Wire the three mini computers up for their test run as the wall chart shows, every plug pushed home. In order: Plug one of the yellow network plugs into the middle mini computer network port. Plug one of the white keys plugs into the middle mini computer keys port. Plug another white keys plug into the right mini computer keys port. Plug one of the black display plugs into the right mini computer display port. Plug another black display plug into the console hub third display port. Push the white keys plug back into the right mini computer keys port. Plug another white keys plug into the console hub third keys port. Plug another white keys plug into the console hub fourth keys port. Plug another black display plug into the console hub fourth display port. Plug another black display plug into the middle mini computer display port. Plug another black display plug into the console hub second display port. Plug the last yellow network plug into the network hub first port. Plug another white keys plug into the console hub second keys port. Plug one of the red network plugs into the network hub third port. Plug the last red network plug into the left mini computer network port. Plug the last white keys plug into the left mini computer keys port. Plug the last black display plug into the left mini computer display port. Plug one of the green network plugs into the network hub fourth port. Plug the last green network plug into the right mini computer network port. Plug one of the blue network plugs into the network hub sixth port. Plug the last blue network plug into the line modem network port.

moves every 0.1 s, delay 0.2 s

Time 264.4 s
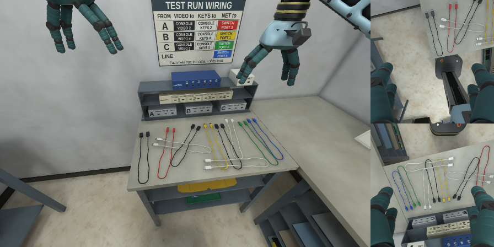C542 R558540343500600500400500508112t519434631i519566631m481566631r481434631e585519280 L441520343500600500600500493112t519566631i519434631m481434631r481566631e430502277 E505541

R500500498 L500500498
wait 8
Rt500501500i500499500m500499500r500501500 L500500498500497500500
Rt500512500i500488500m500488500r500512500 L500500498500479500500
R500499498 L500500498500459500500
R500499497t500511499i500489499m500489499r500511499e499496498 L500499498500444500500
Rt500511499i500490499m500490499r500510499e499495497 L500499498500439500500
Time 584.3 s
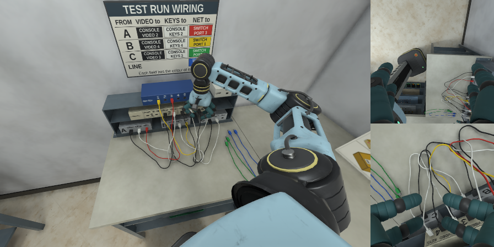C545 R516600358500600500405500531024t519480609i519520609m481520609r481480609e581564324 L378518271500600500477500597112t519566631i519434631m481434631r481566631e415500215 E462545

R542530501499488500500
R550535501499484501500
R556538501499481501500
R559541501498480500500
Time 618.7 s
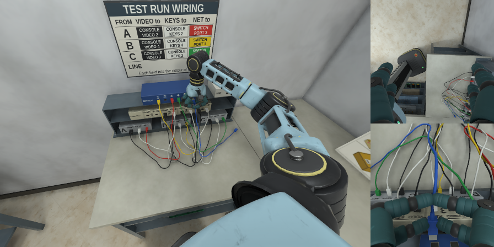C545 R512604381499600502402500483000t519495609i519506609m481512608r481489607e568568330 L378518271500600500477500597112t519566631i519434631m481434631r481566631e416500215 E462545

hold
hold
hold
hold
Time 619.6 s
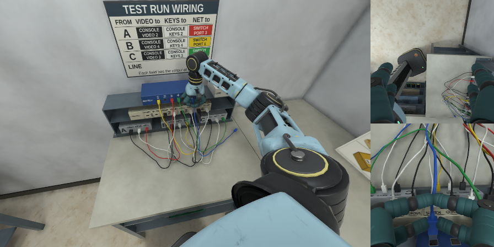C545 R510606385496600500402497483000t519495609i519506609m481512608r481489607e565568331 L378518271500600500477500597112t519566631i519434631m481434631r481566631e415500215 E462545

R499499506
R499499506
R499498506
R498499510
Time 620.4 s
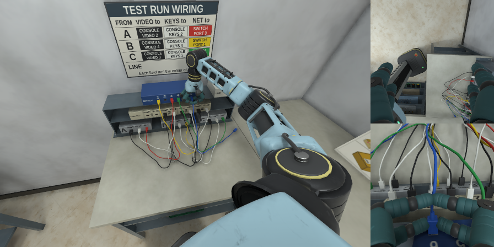C545 R509605391495600499402495482000t519495609i519506609m481512608r481489607e559568334 L378518271500600500477500597112t519566631i519434631m481434631r481566631e415500216 E462545

hold
R500500504
R501501499
R501500498
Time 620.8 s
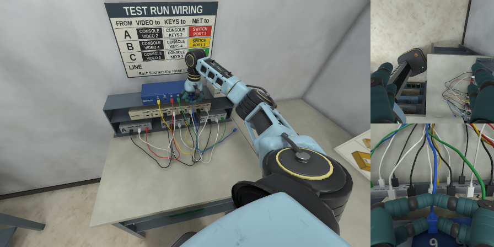C545 R509605393496600499402496482000t519495609i519506609m481512608r481489607e557567336 L378518271500600500477500597112t519566631i519434631m481434631r481566631e415501218 E462545

R501500499
hold
hold
hold
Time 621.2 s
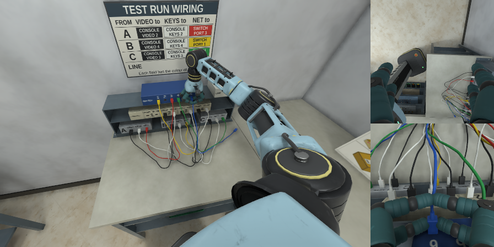C545 R509605390495600499402495483000t519495609i519506609m481512608r481489607e559568333 L378518271501600500477500597112t519566631i519434631m481434631r481566631e415500216 E462545

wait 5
R501500499t500511490i500483484m500485487r500514488
Rt500504495i500492491m500491493r500508494
Rt500493499i500504498m500500499r500499500
Rt500489500i500511500m500505501r500494502
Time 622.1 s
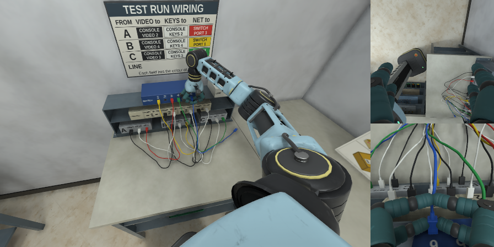C545 R509605390495600499402495482000t519495609i519506609m481512608r481489607e559567333 L378518271500600500477500597112t519566631i519434631m481434631r481566631e415500216 E462545

Rt500488501i500512501m500505501r500494502
Rm500504501r500494502
Rt500497501i500504501r500498501
Ri500501500m500501500
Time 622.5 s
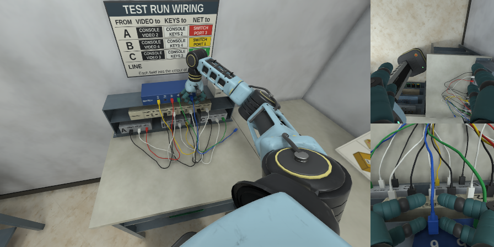C545 R510605390495600499402495483016t519483609i519516609m481517609r481483609e560567333 L378518271500600500477500597112t519566631i519434631m481434631r481566631e415500215 E462545

R500496498t500501500
R500490497m500499500
R502484492t500499500i500501500m500501500r500499500
R505481480t500499500
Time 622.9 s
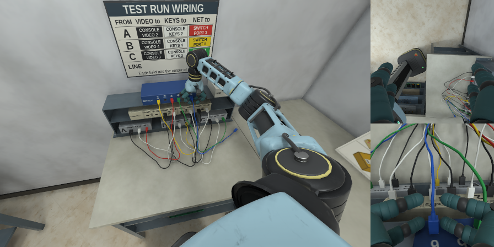C545 R510605390495600499402495483019t519482609i519518609m481518609r481482609e560567333 L378518271500600500477500597112t519566631i519434631m481434631r481566631e415500215 E462545

R514483472500502500500m500501500
R531487472499506500500
R548492479499512500500
R563496489498520499500
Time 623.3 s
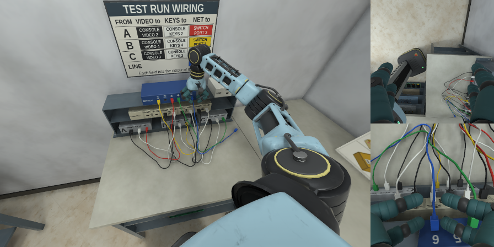C545 R512599384495600499401495484021t519482609i519519609m481519609r481481609e564567332 L378518271501600500477500597112t519566631i519434631m481434631r481566631e416500215 E462545

R571500496498528498500
R574501501497534498500
R574501503497536498500
R575500506497537498500
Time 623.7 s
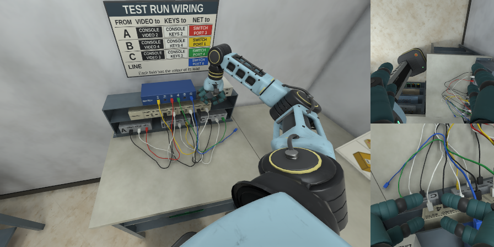C545 R533599381496600499400496509021t519481609i519519609m481519609r481481609e581563325 L378518271501600500477500597112t519566631i519434631m481434631r481566631e415500215 E462545

R574503508498534498500
R571511510498530498500
R562526510499523498500
R545546508500514499500
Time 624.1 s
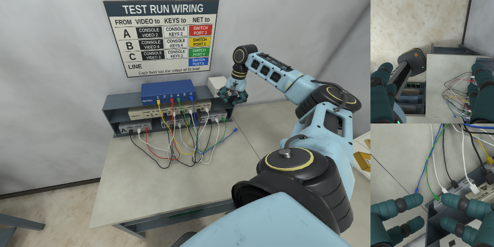C545 R558600384497600497413499549021t519481609i519519609m481519609r481481609e592555317 L378518271501600500477500597112t519566631i519434631m481434631r481566631e415500215 E462545

R529563506500506499500
R516574503
R508576501
R504574499
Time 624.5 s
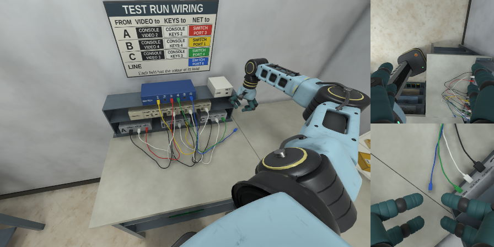C545 R573616388497600496422500563021t519481609i519519609m481519609r481481609e594553315 L378518271500600500477500597112t519566631i519434631m481434631r481566631e415500215 E462545

R503567498
R502557498
R501547498
R500536498
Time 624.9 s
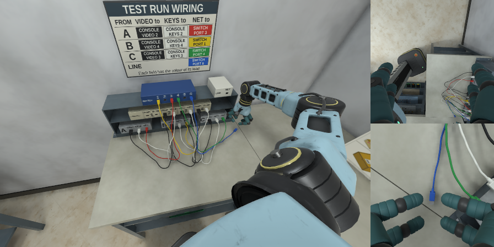C545 R576641388497600496422501563021t519481609i519519609m481519609r481481609e591562318 L378518271500600500477500597112t519566631i519434631m481434631r481566631e415500215 E462545

R499525499
R499513499
hold
hold
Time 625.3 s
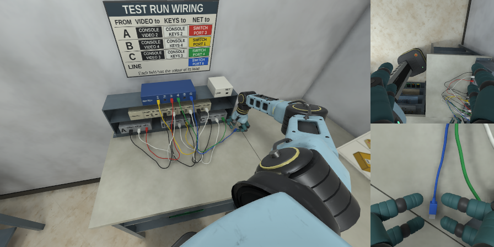C545 R576653388497600496422500563021t519481609i519519609m481519609r481481609e587570319 L378518271500600500477500597112t519566631i519434631m481434631r481566631e415500215 E462545

hold
R502506496501500500500
R503513495e498502501
R502517496
R500516498
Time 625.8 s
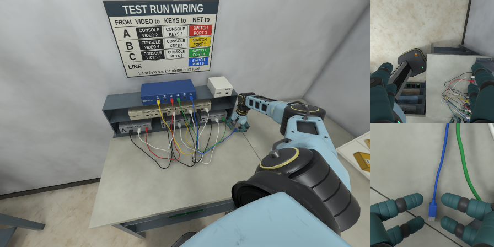C545 R576654388498600497422500563021t519481609i519519609m481519609r481481609e587570319 L378518271500600500477500597112t519566631i519434631m481434631r481566631e415500215 E462545

R498513500
R498511500
R498510500
R499509499
